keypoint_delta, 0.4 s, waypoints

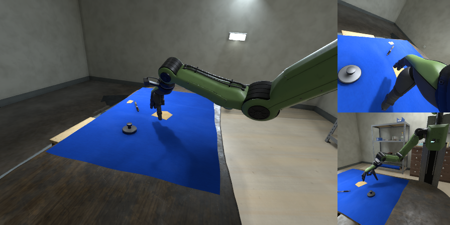R -33 286 623, 0 100 0, -32 0 95, 96, tips 15 -12 123, 24 106 124, 6 107 126, -10 40 67. Camera 939, 3 42 91, 100 -7 0

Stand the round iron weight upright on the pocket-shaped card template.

R456499478503499529495501464t500515501i500477501m500478500
